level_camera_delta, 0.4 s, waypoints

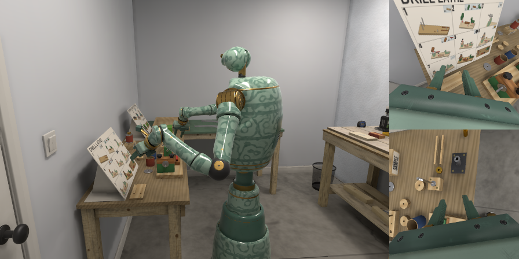R -124 491 1773, -28 89 37, 92 14 36, 40. L -279 414 1135, -63 64 43, 56 -1 83, 40. Base. Camera 619, 0 24 97, 100 1 0

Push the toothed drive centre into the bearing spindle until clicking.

R495517660539465519500 L500500500500500500500 B500500500
